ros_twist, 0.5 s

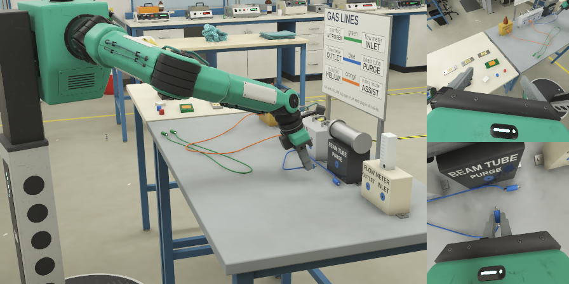R 542 -617 52, 36 -11 -92, -32 -95 -1, 12. L 417 514 364, 57 -57 -59, -79 -58 -20, 110. Base. Camera -436 -1774 602, 48 83 -30, 86 -51 -3

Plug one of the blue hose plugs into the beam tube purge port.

right_twist: {linear: {x: 0.006, y: -0.002, z: -0.004}, angular: {x: -0.01, y: 0.01, z: 0.07}}
right_gripper: {position: 0.000}
left_twist: {linear: {x: 0.000, y: 0.000, z: 0.000}, angular: {x: 0.00, y: 0.00, z: 0.00}}
left_gripper: {position: 0.110}
cmd_vel: {linear: {x: 0.000, y: 0.000}, angular: {z: 0.000}}
